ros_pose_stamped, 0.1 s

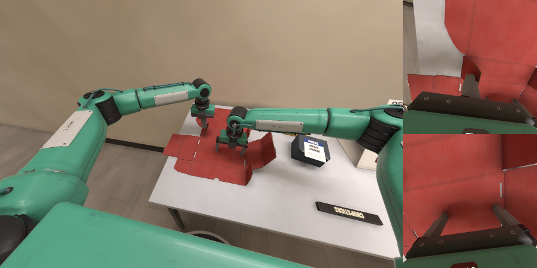R 551 -34 15, 0 0 -100, 0 -100 0, 110. L 658 113 62, 0 -9 -100, 0 -100 9, 0. Base. Camera 132 17 546, 68 15 -72, 21 -98 0
right_pose: {position: {x: 0.5507, y: -0.0345, z: 0.0148}, orientation: {x: -1.000, y: -0.002, z: 0.000, w: 0.000}}
right_gripper: {position: 0.1100}
left_pose: {position: {x: 0.6577, y: 0.1127, z: 0.0623}, orientation: {x: 0.999, y: -0.001, z: -0.001, w: 0.044}}
left_gripper: {position: 0.0000}
base: {forward: 0.0000, left: 0.0000, turn_left: 0.000}

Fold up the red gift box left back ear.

right_pose: {position: {x: 0.5507, y: -0.0351, z: 0.0028}, orientation: {x: -1.000, y: -0.004, z: 0.002, w: 0.005}}
left_pose: {position: {x: 0.6581, y: 0.0924, z: 0.0371}, orientation: {x: 0.996, y: -0.001, z: 0.000, w: 0.093}}
base: {forward: 0.0001, left: 0.0000, turn_left: 0.000}
